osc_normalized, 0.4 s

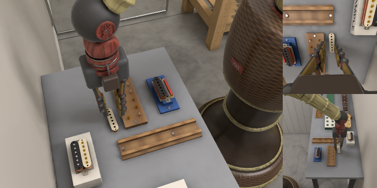R 662 72 60, -2 -1 -100, 100 -5 -2, 25. Camera 751 464 644, -24 -55 -80, -92 40 0

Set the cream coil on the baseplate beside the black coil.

[0.029, 0.006, -0.081, 0.006, -0.005, 0.012, 0.62]
